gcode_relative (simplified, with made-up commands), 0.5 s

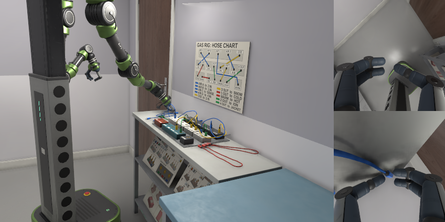R 751 -128 858, 70 11 -70, 13 95 28, 16, tips 0 -17 129, 12 16 131, -12 16 130. L 358 341 1059, 11 33 -94, 48 -84 -24, 16, tips 0 17 130, 12 -16 131, -12 -16 130. Base. Camera -699 -1442 1334, 71 66 -24, 69 -72 3

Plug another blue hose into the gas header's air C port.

T1 G91 G1 X-0.1 Y-0.2 Z-0.8 A0.0 B0.0 C0.0 S1.8
T1 M100 (thumb) 0.0 5.5 0.0
T1 M100 (index) 0.0 -6.2 0.4
T1 M100 (middle) 0.0 -8.6 -0.3
T2 G91 G1 X0.0 Y0.3 Z-0.1 A0.0 B0.0 C0.0 S16.1
